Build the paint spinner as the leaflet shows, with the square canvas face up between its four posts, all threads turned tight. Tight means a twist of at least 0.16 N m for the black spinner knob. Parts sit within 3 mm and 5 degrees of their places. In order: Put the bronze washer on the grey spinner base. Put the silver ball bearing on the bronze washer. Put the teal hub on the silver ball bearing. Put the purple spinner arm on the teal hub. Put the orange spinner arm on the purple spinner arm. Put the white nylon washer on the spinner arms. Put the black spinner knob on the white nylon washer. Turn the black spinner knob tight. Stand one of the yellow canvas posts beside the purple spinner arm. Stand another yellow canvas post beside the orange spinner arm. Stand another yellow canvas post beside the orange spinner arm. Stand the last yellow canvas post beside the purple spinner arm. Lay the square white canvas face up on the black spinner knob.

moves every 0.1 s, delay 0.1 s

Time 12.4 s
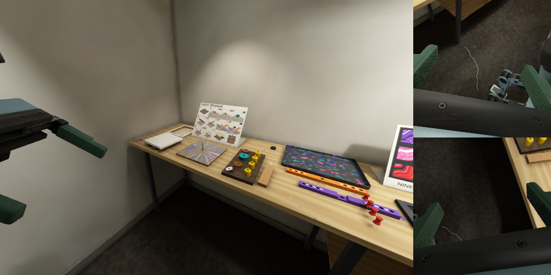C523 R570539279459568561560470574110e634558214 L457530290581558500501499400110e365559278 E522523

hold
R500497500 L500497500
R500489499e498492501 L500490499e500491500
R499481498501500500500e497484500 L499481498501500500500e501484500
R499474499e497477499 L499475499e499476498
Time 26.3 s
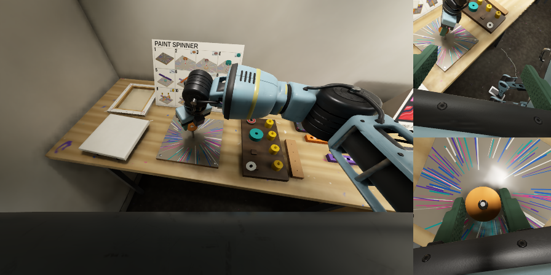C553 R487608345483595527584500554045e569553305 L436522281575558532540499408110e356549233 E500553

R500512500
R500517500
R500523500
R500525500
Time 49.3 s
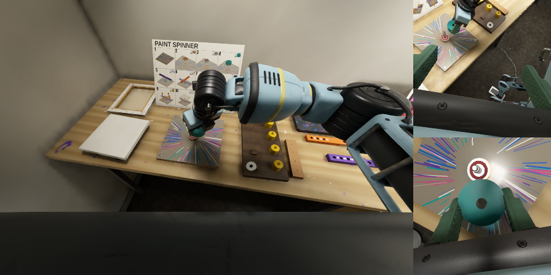C553 R494601335482594528585500553051e579551304 L436522281575558532540499408110e356549233 E500553

hold
hold
R497501504
R494501509
R491502515
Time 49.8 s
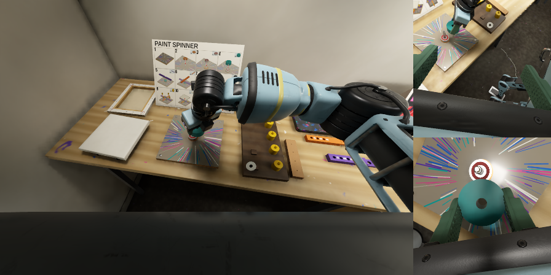C553 R493601336482594528585500553051e577551304 L436522281575558532540499408110e356549233 E500553

R489503518
R489503516
R492502512
R496503506
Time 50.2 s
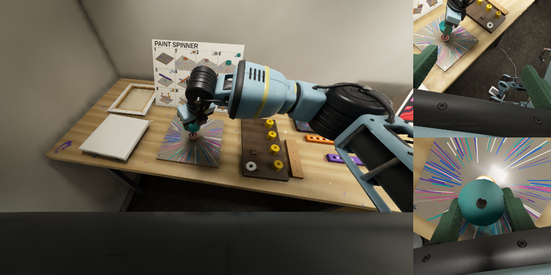C553 R489602342482594528585500553051e572551305 L436522281575558532540499408110e356549233 E500553

R499505502
R500508501
R500510500
R500511500
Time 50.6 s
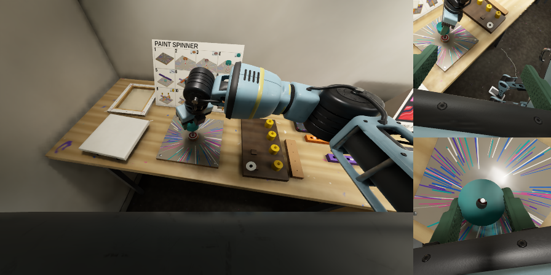C553 R488605344482594528585500553051e570553305 L436522281575558532540499408110e356549233 E500553

R500511499
R500514499
R500518500
R500519501
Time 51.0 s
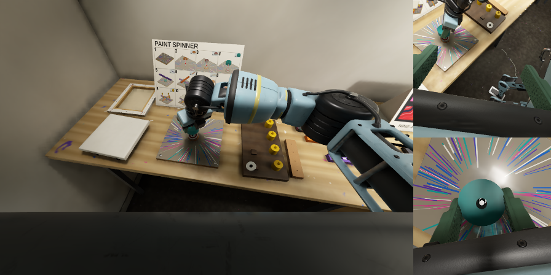C553 R488611344482594528585500553051e570557304 L436522281575558532540499408110e356549233 E500553

R500517500
R500512500
R500507500
hold
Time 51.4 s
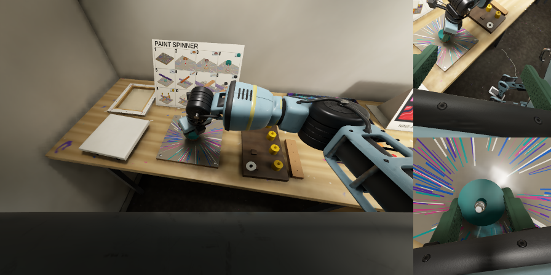C553 R488618344482594528585500553051e570560303 L436522281575558532540499408110e356549233 E500553

hold
hold
R500500500500500500517
hold
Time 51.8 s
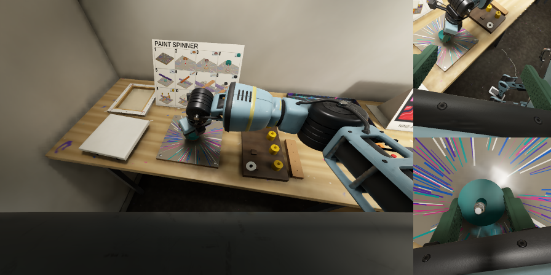C553 R488618344482594529585500553058e570560303 L436522281575558532540499408110e356549233 E500553

hold
hold
R500496500
R500488500
R501475500
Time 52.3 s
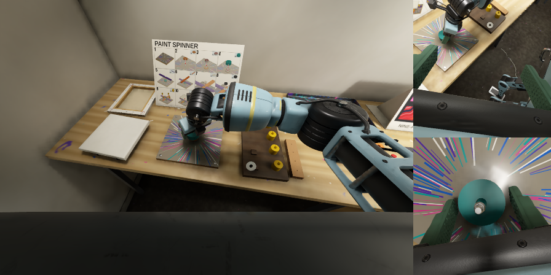C553 R488618344482594528585500553068e570560304 L436522281575558532540499408110e356549233 E500553

R501462500
R514462498500505500500
R538476495500515499500e531483498
R557490493500522499500
